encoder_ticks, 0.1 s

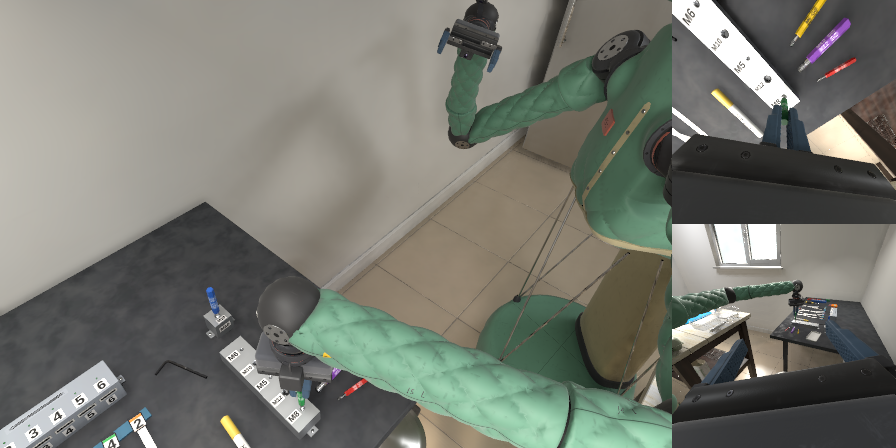R joints 38 25 -9 144 -95 69 -9, 513 -55 365, 23 97 -7, 95 -21 22, 110. L joints 77 71 -70 87 85 -97 105, 773 656 100, 0 0 -100, -100 0 0, 9. Torso joints 594. Camera 661 1010 798, 11 -73 -68, -99 -14 -1
2484,2331,1950,3683,964,2836,1944,110,2921,2858,1250,3038,3015,950,3239,9,594

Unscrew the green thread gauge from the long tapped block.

2485,2332,1950,3682,964,2836,1945,110,2916,2855,1258,3037,3013,945,3551,8,593
